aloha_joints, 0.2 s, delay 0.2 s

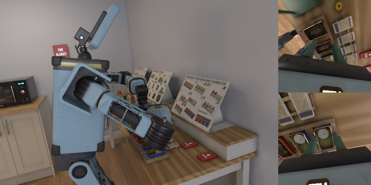R joints 63 45 -79 120 59 -89 74, 338 -183 858, -1 0 -100, -3 -100 0, 47. L joints 91 24 -98 114 76 -83 144, 350 57 925, 0 0 -100, 80 -61 0, 46. Torso joints 502. Base. Camera -12 -1021 1386, 30 93 -23, 94 -33 -10
[1.582, 0.420, -1.716, 1.985, 1.322, -1.443, 2.513, 0.42, 1.096, 0.787, -1.373, 2.088, 1.027, -1.550, 1.288, 0.42, 0.502, 0.000, 0.000, 0.000]

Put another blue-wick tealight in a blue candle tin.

[1.681, 0.598, -1.668, 2.065, 1.408, -1.513, 2.398, 0.42, 1.056, 0.968, -1.213, 2.139, 1.116, -1.563, 1.689, 0.42, 0.503, 0.000, 0.000, 0.000]
